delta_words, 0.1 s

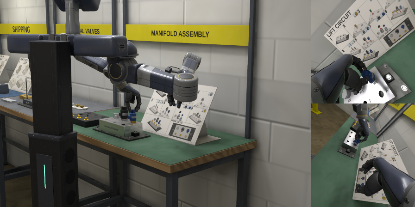R 92 372 1992, 0 100 -1, -45 0 89, 43, tips 15 18 124, 24 75 125, 6 76 125, -10 40 66, -22 39 59. L -116 437 2189, -1 100 0, -80 -1 -60, 18, tips 16 -31 124, 24 -64 125, 6 -64 125, -10 -40 59, -21 -39 54. Base. Camera 571, 0 18 98, 100 0 0

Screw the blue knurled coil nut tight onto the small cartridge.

R right 1 close 1t500500500m500500500r500500499l500500499 L left 1 down 1 tipnear 1 cw 20 close 15t499491497i500503499m499505498r500499498l500499498 B500500500
